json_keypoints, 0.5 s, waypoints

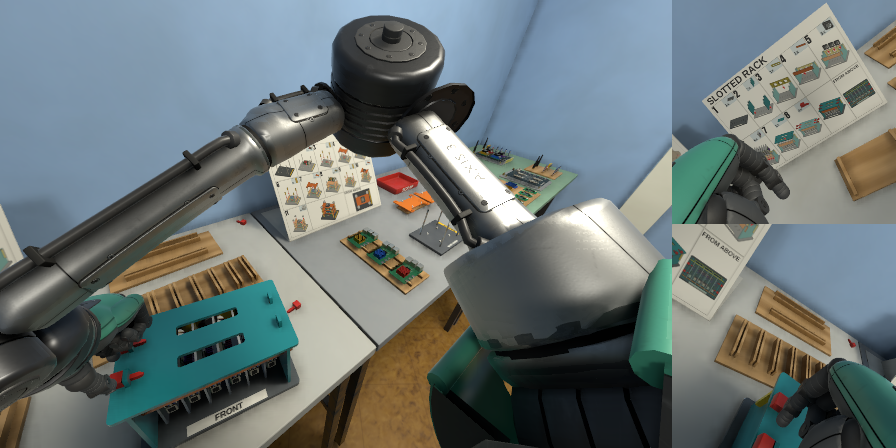R 408 30 962, 0 -1 -100, 98 -22 0, 13, tips 15 27 124, 15 67 125, 6 43 74, -10 40 66, -22 39 60. L 376 359 1126, -1 -1 -100, -100 0 1, 19, tips 15 -23 124, 15 -71 125, 7 -43 74, -10 -40 66, -21 -39 60. Base. Head -40 29. Camera 130 -58 1305, 60 -57 -57, -64 -76 9
{"right": {"points": [408.5, 30.3, 1081.8, 392.0, 33.3, 961.8, 424.3, 26.1, 961.8], "thumb": [15.0, 26.8, 124.4], "index": [15.3, 66.8, 125.4], "middle": [6.5, 43.1, 74.3], "ring": [-9.8, 39.9, 66.1], "little": [-21.6, 39.4, 59.9]}, "left": {"points": [377.4, 359.5, 1245.5, 356.2, 358.6, 1125.8, 395.2, 358.6, 1125.3], "thumb": [15.1, -23.1, 124.2], "index": [14.8, -71.1, 125.1], "middle": [6.5, -43.1, 74.0], "ring": [-9.6, -40.2, 65.7], "little": [-21.3, -39.4, 59.5]}, "base": [0.0, 0.0, 0.000], "head": [-0.701, 0.500]}

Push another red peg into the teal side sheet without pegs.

{"right": {"points": [408.0, 30.2, 1113.4, 390.6, 33.3, 993.5, 424.4, 25.8, 993.4], "thumb": [15.0, 26.2, 124.4], "index": [15.1, 66.5, 125.7], "middle": [6.4, 43.6, 74.0], "ring": [-9.8, 39.8, 66.0], "little": [-21.4, 39.7, 59.1]}, "left": {"points": [377.4, 359.3, 1245.6, 356.1, 358.4, 1125.9, 395.3, 358.3, 1125.3], "thumb": [15.2, -24.0, 124.0], "index": [14.7, -70.8, 125.0], "middle": [6.5, -43.5, 73.7], "ring": [-9.6, -40.4, 65.7], "little": [-21.4, -39.5, 59.6]}, "head": [-0.698, 0.500]}
